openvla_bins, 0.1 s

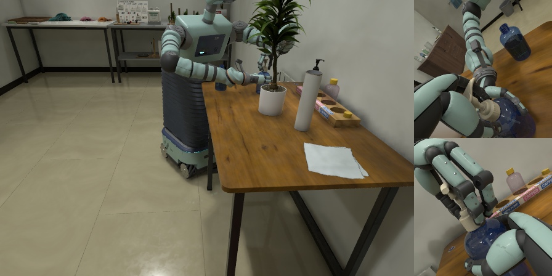R 291 -301 1306, 56 -20 81, 82 30 -49, 34, tips 15 16 103, 20 63 103, 6 62 104. L 283 -340 1263, -2 87 50, 83 -26 49, 37, tips 13 -14 104, 20 -64 105, 5 -64 105. Base. Camera 1180, 2 -87 -49

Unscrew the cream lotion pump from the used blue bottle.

128 128 128 128 128 128 62 128 128 128 128 128 128 128 128 128 128 129 128 127 159 146 76 128 123 128 128 132 128 128 132 128 128 128 128
